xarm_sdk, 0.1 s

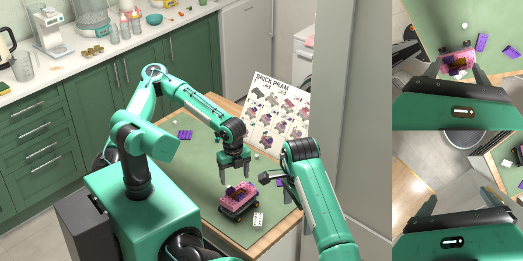R 364 -293 352, 0 0 -100, 30 96 0, 110. L 462 124 141, -1 -1 -100, 97 -24 -1, 78. Base. Camera -309 -966 1314, 41 70 -58, 83 -55 -8
right.set_servo_cartesian([364.0, -292.6, 351.7, 180.0, 0.0, 162.8])
right.set_gripper_position(850)
left.set_servo_cartesian([461.7, 124.3, 141.1, -179.7, 0.5, 76.4])
left.set_gripper_position(605)
base.move(0.0, 0.0, 0.0)

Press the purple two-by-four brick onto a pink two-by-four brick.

right.set_servo_cartesian([363.9, -292.6, 351.9, 180.0, 0.0, 162.8])
left.set_servo_cartesian([480.3, 128.4, 140.3, -180.1, 0.3, 58.4])
base.move(0.1, -0.1, 0.0)
